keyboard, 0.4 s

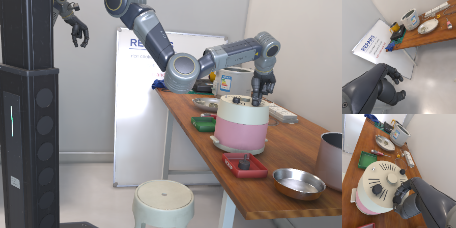R 332 253 1131, 0 100 0, 38 0 92, 18, tips 15 31 124, 24 64 125, 5 64 125, -9 41 57, -22 41 52. L -429 146 1577, 0 100 0, -60 0 -80, 23, tips 15 -28 124, 24 -66 126, 7 -66 125, -10 -40 66, -22 -39 60. Base. Camera 460, 2 28 96, 100 -9 0

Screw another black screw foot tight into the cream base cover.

R> e43 x15 thumb -1 1 0 middle 0 1 0 ring -1 1 -1
